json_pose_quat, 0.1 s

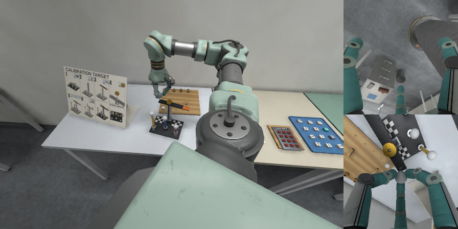R 387 -486 218, 0 0 -100, 72 70 0, 18, tips 0 -17 146, 15 9 146, -15 8 145. L 360 273 430, 0 0 -100, 0 -100 0, 142, tips 0 82 147, 71 -41 147, -71 -41 147. Base. Head -59 48. Camera 65 -68 647, 34 -57 -75, -86 -52 0
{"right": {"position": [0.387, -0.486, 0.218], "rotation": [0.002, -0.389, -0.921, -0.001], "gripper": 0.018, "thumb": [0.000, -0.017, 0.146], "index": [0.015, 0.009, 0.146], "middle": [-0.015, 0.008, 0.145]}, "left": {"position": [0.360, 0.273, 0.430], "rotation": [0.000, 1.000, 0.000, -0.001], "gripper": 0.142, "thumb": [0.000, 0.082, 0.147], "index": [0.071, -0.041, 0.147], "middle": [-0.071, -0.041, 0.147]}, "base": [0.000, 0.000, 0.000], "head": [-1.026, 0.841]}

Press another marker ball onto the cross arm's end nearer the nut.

{"right": {"position": [0.384, -0.486, 0.214], "gripper": 0.003, "thumb": [0.000, 0.001, 0.136], "index": [-0.006, -0.004, 0.133], "middle": [0.005, -0.004, 0.134]}}
